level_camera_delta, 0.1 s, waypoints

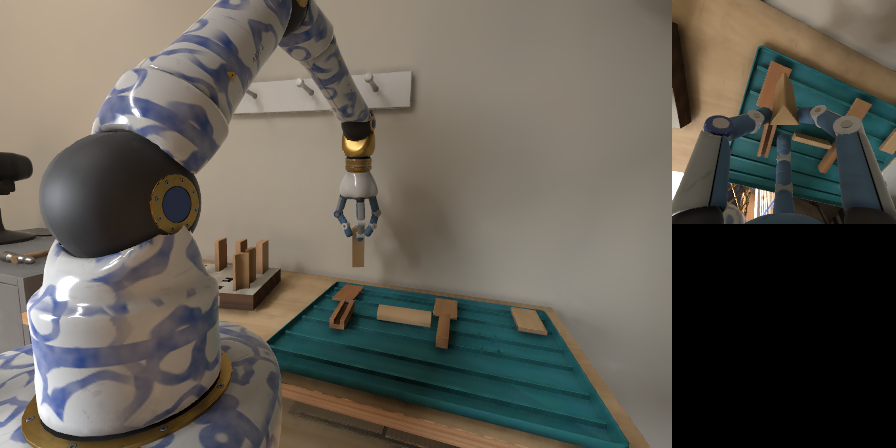R 58 140 794, 5 99 15, 89 3 -46, 32, tips 0 -24 147, 22 13 147, -20 12 145. Base. Camera 314, 0 15 99, 100 -3 0

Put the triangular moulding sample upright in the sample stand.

R466486511504464494497t500502500i497498499m500500500 B500499500
